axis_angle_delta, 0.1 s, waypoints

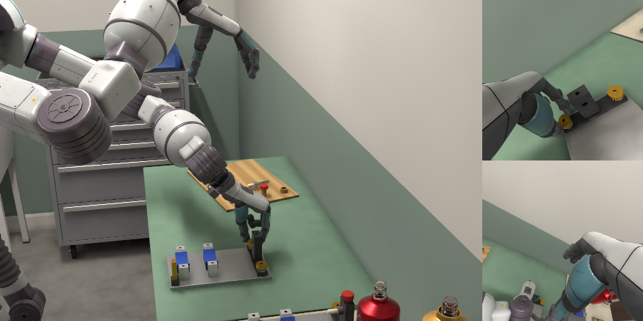R 700 -123 523, 0 0 -100, 100 0 0, 119, tips 21 -14 152, 30 130 154, 6 130 155. L 771 -108 49, 0 1 -100, -99 -15 0, 0, tips 5 -44 154, 39 -72 156, 9 -55 88. Camera 699 -1644 892, 3 93 -37, 100 -3 -2

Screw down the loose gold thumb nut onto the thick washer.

right position: 0.0 0.0 0.1; rotation: -0.56 -0.82 0.08 0.2
left position: 0.0 0.1 -0.1; rotation: 0.29 0.79 -0.54 0.6; thumb: -0.4 0.1 -0.1; index: 0.3 -0.1 -0.1; middle: 0.0 0.0 -0.1
